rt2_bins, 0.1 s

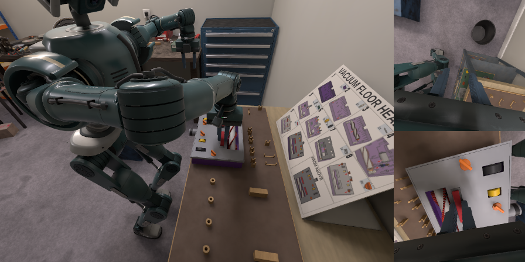R 443 -65 69, 0 1 -100, -100 1 0, 11. L 260 346 165, 0 1 -100, 100 0 0, 40. Base. Camera 430 -528 507, -13 74 -66, 99 14 -4

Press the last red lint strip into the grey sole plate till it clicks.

0 128 128 126 128 128 128 254 128 128 128 128 128 128 163 128 128 128
